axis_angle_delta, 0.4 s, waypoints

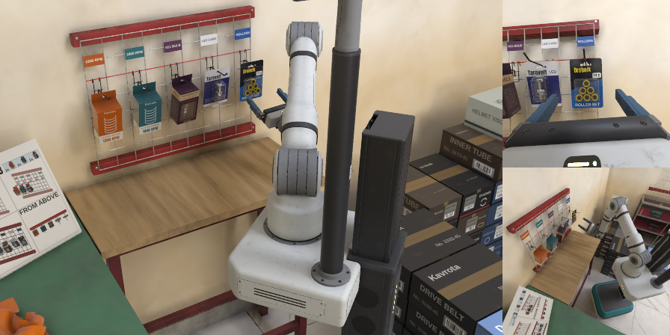R 361 -538 251, 77 -53 36, -58 -81 4, 110. Camera -337 1201 1018, 35 -80 -48, -92 -39 -1

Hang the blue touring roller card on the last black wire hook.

position: -3.0 2.2 -0.2; rotation: 0.55 0.83 0.05 7.9
